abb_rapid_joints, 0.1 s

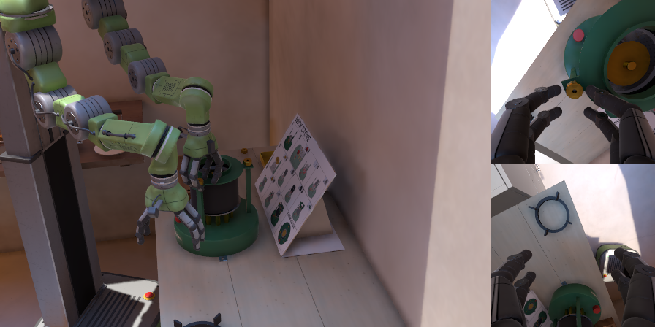R joints 31 24 60 20 133 130 -81, 551 -481 248, 0 0 -100, -100 -5 0, 119, tips 19 -67 146, 18 68 147, -18 67 147, -18 -68 147. L joints -42 59 2 42 133 130 59, 540 -217 248, 0 0 -100, 44 90 0, 34, tips 19 25 147, 18 -25 147, -18 -25 146, -18 25 147. Torso joints 813. Base. Camera 1011 -1473 1034, -23 84 -48, 97 25 -2
T_ROB_R: MoveAbsJ [31.1,24.0,60.1,19.8,132.8,130.4,-81.1], vmax, fine, tool0;
T_ROB_R: g_MoveTo 119.0;
T_ROB_R: Set_thumb [18.8,-67.3,146.4];
T_ROB_R: Set_index [18.4,67.7,146.6];
T_ROB_R: Set_middle [-18.4,67.3,146.5];
T_ROB_R: Set_ring [-18.4,-67.8,146.8];
T_ROB_L: MoveAbsJ [-42.1,59.3,2.5,41.8,132.8,130.1,58.8], vmax, fine, tool0;
T_ROB_L: g_MoveTo 34.1;
T_ROB_L: Set_thumb [18.9,25.2,146.7];
T_ROB_L: Set_index [18.4,-24.9,146.8];
T_ROB_L: Set_middle [-18.4,-24.5,146.4];
T_ROB_L: Set_ring [-18.4,24.8,146.6];
Set_torso [812.5];
Set_base [0.0,0.0,0.0];

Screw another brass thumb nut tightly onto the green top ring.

T_ROB_R: g_MoveTo 119.2;
T_ROB_R: Set_index [18.4,67.9,146.5];
T_ROB_R: Set_middle [-18.4,66.9,146.7];
T_ROB_R: Set_ring [-18.4,-67.4,147.5];
T_ROB_L: MoveAbsJ [-41.4,58.3,1.7,45.1,131.0,133.0,85.2], vmax, fine, tool0;
T_ROB_L: g_MoveTo 34.3;
T_ROB_L: Set_thumb [18.9,25.1,146.7];
T_ROB_L: Set_index [18.4,-24.8,146.0];
T_ROB_L: Set_middle [-18.4,-24.4,146.2];
T_ROB_L: Set_ring [-18.4,24.5,146.7];
Set_base [-0.1,0.1,0.0];
